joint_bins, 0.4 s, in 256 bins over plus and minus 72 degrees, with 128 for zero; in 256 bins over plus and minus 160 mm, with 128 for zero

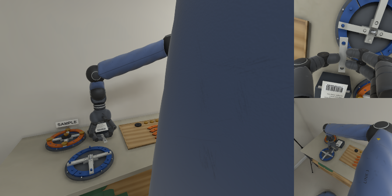R joints 95 9 -111 89 -71 5 79, 758 88 78, -1 -1 -100, -1 100 -1, 11, tips 0 -18 158, 15 16 160, -15 16 160. Torso joints 821. Base. Camera 64 229 491, 82 -51 -26, -53 -85 -1

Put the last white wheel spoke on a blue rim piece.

128 116 124 119 133 131 145 0 128 128 128 128 128 128 128 128 128 125 128 128 128
